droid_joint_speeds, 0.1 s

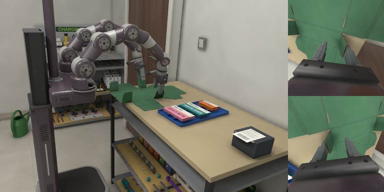R joints 1 37 25 70 27 48 -19, 559 -123 71, 8 33 -94, -2 94 33, 55. L joints 0 42 15 75 27 47 -21, 562 117 72, 7 -33 -94, 4 94 -33, 55. Torso joints 688. Base. Camera -222 -1365 544, 45 83 -34, 88 -47 4

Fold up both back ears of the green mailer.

[-0.14, 0.09, -0.04, -0.08, 0.08, 0.05, 0.13, 0.50, -0.14, 0.06, 0.01, -0.05, 0.11, -0.04, 0.05, 0.50, 0.000, 0.000, 0.000, 0.00]
